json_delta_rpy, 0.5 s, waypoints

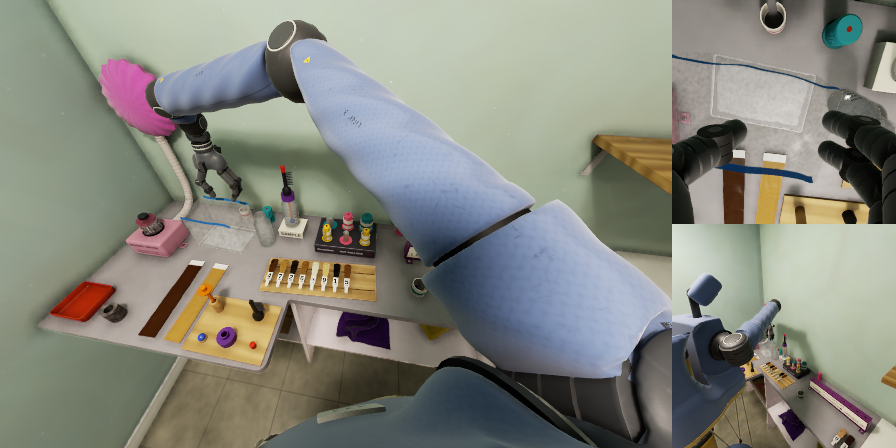R 935 154 236, -2 0 -100, -42 -91 1, 66, tips 0 -45 177, 15 44 178, -15 44 178. Head -19 44. Camera 136 -28 755, 67 -23 -70, -33 -95 0

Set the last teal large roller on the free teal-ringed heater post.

{"arm": {"position": {"x": 49.4, "y": -106.8, "z": -26.3}, "rotation": {"roll": -5.4, "pitch": -11.7, "yaw": -8.5}, "grip": 0.45, "thumb": {"thumb_x": 0.0, "thumb_y": -0.8, "thumb_z": 0.0}, "index": {"index_x": 0.0, "index_y": 0.8, "index_z": -0.1}, "middle": {"middle_x": 0.0, "middle_y": 1.1, "middle_z": 0.0}}}
